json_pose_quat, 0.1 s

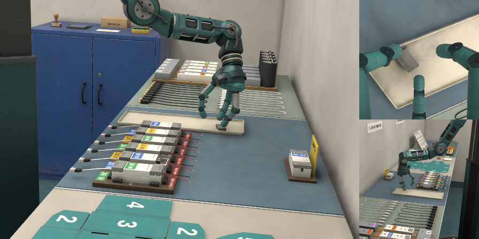R 439 -159 44, -24 11 -97, -8 99 13, 56, tips 0 -37 152, 31 18 152, -32 18 152. Base. Camera -401 -1351 462, 49 82 -28, 86 -50 5
{"arm": {"position": [0.439, -0.159, 0.044], "rotation": [0.116, 0.047, -0.990, -0.061], "gripper": 0.056, "thumb": [0.000, -0.037, 0.152], "index": [0.031, 0.018, 0.152], "middle": [-0.032, 0.018, 0.152]}, "base": [0.000, 0.000, 0.000]}

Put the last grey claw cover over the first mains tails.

{"arm": {"position": [0.441, -0.159, 0.037], "thumb": [0.000, -0.036, 0.152], "index": [0.032, 0.018, 0.152]}}
